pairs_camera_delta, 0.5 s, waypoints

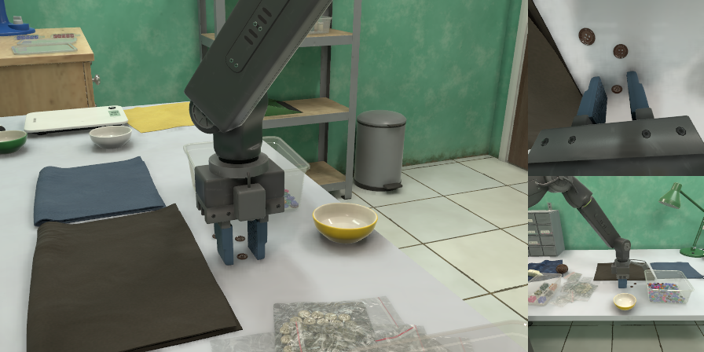R -29 88 682, 1 94 35, 94 -12 32, 29. Camera 334, -1 -94 -35

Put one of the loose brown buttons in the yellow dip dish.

position x=+0 y=+0 z=+0 grip=-29
